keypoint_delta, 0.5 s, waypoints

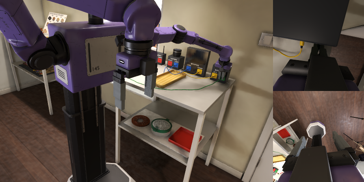R 9 243 450, 0 100 0, -73 0 -68, 94. L 621 485 1253, 22 93 29, 78 1 -63, 10. Base. Camera 537, 2 45 89, 100 -5 0

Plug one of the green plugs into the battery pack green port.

R504500503500500500500499500 L506503508497497510512497498 B500500500
